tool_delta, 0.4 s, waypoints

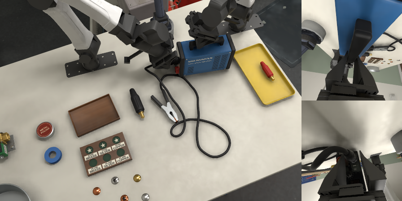R 3 939 640, 64 75 14, -15 -6 99, 41. L 116 832 638, -54 84 -6, 16 3 -99, 20. Camera 971, -5 89 46, 100 6 0

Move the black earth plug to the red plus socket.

R499498499466501532500 L500500500500500500489
